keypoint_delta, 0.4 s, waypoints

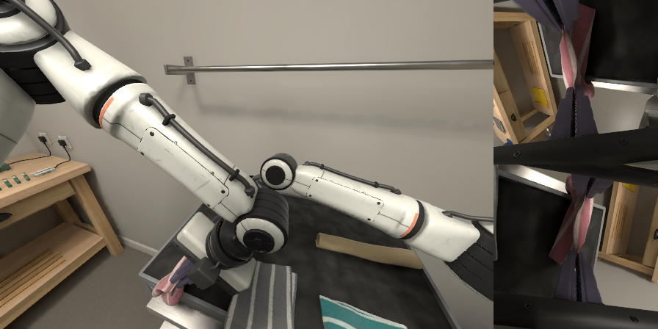R -98 359 292, -62 78 8, -74 -62 26, 4. L -136 360 188, -60 78 14, 74 62 -27, 3. Base. Head 15 28. Camera 1399, 0 47 88, 100 0 0

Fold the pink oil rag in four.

R507505498498499500498498500 L508504498502501499495496501 B500500500
